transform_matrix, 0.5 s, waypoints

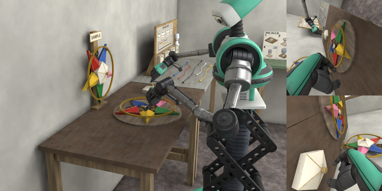R 504 -564 89, 63 -13 -76, 21 98 0, 23, tips 15 20 124, 15 73 126, 7 43 74, -10 40 66, -21 39 60. L 438 124 146, 62 -8 -78, 13 99 0, 11, tips 15 -28 124, 15 -66 125, 6 -43 74, -10 -40 66, -22 -39 59. Base. Camera 215 1582 720, 16 -93 -33, -99 -17 0
right matrix: -0.747 0.207 0.632 0.504 0.158 0.978 -0.134 -0.564 -0.646 0.000 -0.763 0.089; gripper: 0.023; thumb: 0.015 0.020 0.124; index: 0.015 0.073 0.126; middle: 0.007 0.043 0.074; ring: -0.010 0.040 0.066; little: -0.021 0.039 0.060
left matrix: -0.773 0.130 0.621 0.438 0.104 0.992 -0.078 0.124 -0.626 0.004 -0.780 0.146; gripper: 0.011; thumb: 0.015 -0.028 0.124; index: 0.015 -0.066 0.125; middle: 0.006 -0.043 0.074; ring: -0.010 -0.040 0.066; little: -0.022 -0.039 0.059
base: 0.000 0.000 0.000

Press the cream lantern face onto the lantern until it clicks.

right matrix: -0.747 0.207 0.632 0.504 0.158 0.978 -0.134 -0.564 -0.646 0.000 -0.764 0.059; gripper: 0.021; thumb: 0.015 0.022 0.124; index: 0.015 0.072 0.126; ring: -0.010 0.040 0.065
left matrix: -0.773 0.129 0.621 0.438 0.103 0.992 -0.078 0.124 -0.626 0.004 -0.780 0.146; middle: 0.006 -0.044 0.074; ring: -0.010 -0.041 0.065; little: -0.021 -0.039 0.059
